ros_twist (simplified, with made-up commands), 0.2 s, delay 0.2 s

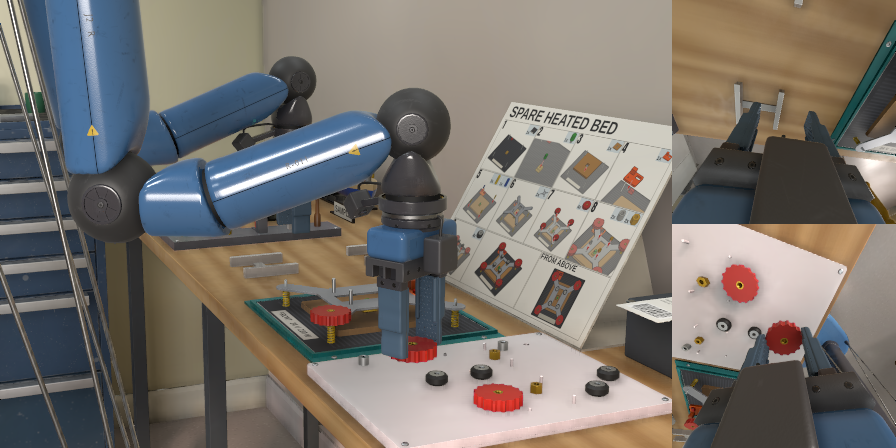R 365 -367 68, 1 -1 -100, -89 -45 0, 49. L 447 226 75, -1 0 -100, -1 -100 0, 64. Base. Camera -97 -1289 405, 37 91 -20, 93 -38 0

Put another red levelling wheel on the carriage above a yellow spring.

right_twist: {linear: {x: 0.011, y: 0.226, z: 0.000}, angular: {x: -0.01, y: -0.04, z: 0.27}}
right_gripper: {position: 0.039}
left_twist: {linear: {x: 0.000, y: 0.000, z: 0.000}, angular: {x: 0.00, y: 0.00, z: 0.00}}
left_gripper: {position: 0.064}
cmd_vel: {linear: {x: 0.000, y: 0.000}, angular: {z: 0.00}}
